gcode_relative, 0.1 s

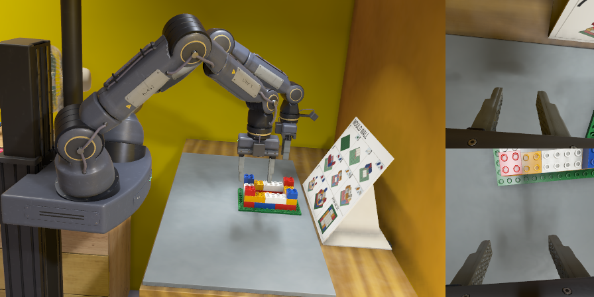R 488 12 152, 1 0 -100, 100 7 1, 69. L 589 396 100, 0 0 -100, 7 -100 0, 41. Base. Camera 475 -1299 666, -6 95 -32, 99 9 7

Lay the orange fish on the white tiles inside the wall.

T1 G91 G1 X-2.4 Y-5.8 Z-2.8
